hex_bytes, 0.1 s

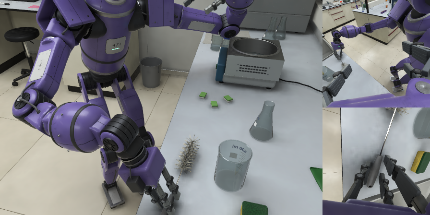R 14 620 436, 44 90 -9, 85 -44 -28, 31. L 116 252 987, -77 49 -42, -52 -10 85, 128. Camera 1501, 0 58 82, 100 0 0

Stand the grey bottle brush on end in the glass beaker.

7FF7F78067E8809803FFF800800800800800800000
